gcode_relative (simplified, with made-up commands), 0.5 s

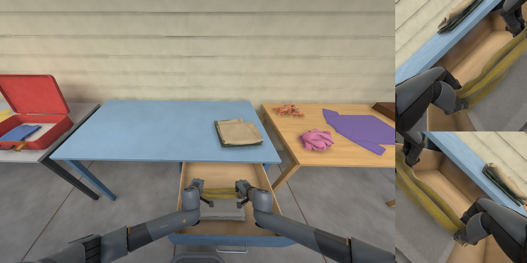R 435 -228 749, -1 0 -100, 99 15 -1, 4, tips 15 30 125, 24 50 125, 6 52 126, -13 48 121. L 444 -10 748, 0 -1 -100, -98 20 0, 6, tips 15 -30 125, 24 -51 125, 6 -53 125, -12 -46 120. Base. Head 0 43. Camera 133 0 1506, 73 0 -68, 0 -100 0

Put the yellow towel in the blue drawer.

T1 G91 G1 X-29.0 Y0.7 Z-24.0 A-0.9 B4.4 C-0.2 S0.0
T2 G91 G1 X-28.6 Y0.6 Z-24.2 A0.9 B4.4 C0.1 S0.0
T2 M100 (thumb) -0.5 -1.0 -0.5
